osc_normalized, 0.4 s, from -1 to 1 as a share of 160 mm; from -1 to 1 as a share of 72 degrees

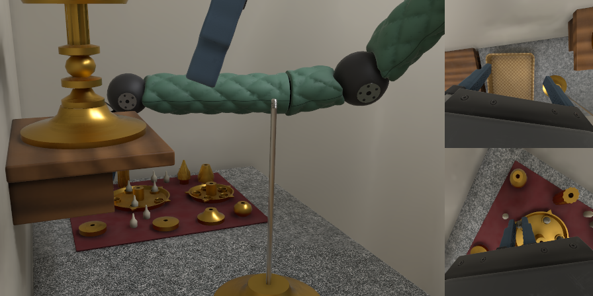R 905 -573 826, 27 -21 -94, -62 -79 0, 14. L 802 141 1155, 35 5 -93, -19 -97 -13, 110. Base. Camera 876 545 1205, -20 -94 -27, -98 21 0

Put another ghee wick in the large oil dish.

[-0.084, 0.033, -0.106, -0.001, -0.002, -0.007, 0.76, 0.006, 0.001, -0.004, 0.000, 0.000, 0.000, -1.00, 0.000, 0.000, 0.000]
